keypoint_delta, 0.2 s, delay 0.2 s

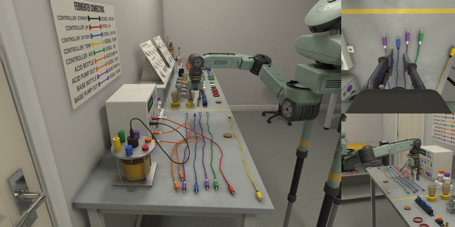R 122 439 1230, -1 99 11, 100 2 -9, 24. Base. Camera 528, -1 37 93, 100 4 0

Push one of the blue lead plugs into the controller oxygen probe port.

R500539511500499503500499502 B500500500
